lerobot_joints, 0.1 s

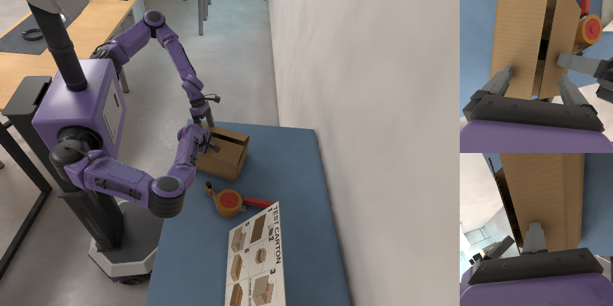R joints 88 32 73 114 37 52 115, 477 40 158, 41 48 -78, -35 -71 -61, 0. L joints 115 51 50 123 73 46 34, 465 117 175, 26 -36 -90, -44 -87 22, 94. Torso joints 796. Base. Camera 415 -776 1054, 12 64 -76, 99 -11 6
{"right_j1.pos": 88.2, "right_j2.pos": 31.9, "right_j3.pos": 73.0, "right_j4.pos": 114.3, "right_j5.pos": 37.1, "right_j6.pos": 52.4, "right_j7.pos": 115.1, "right_grip.pos": 0, "left_j1.pos": 115.0, "left_j2.pos": 51.2, "left_j3.pos": 50.5, "left_j4.pos": 122.8, "left_j5.pos": 73.2, "left_j6.pos": 46.4, "left_j7.pos": 34.3, "left_grip.pos": 100, "t1.pos": 795.8, "forward.pos": 0.0, "left.pos": 0.0, "turn_left.pos": 0.0}

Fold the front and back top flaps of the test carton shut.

{"right_j1.pos": 86.6, "right_j2.pos": 31.6, "right_j3.pos": 72.5, "right_j4.pos": 113.5, "right_j5.pos": 36.0, "right_j6.pos": 51.4, "right_j7.pos": 115.7, "right_grip.pos": 0, "left_j1.pos": 114.5, "left_j2.pos": 43.8, "left_j3.pos": 47.3, "left_j4.pos": 124.8, "left_j5.pos": 54.5, "left_j6.pos": 49.7, "left_j7.pos": 50.6, "left_grip.pos": 100, "t1.pos": 795.1, "forward.pos": -0.1, "left.pos": 0.0, "turn_left.pos": 0.0}
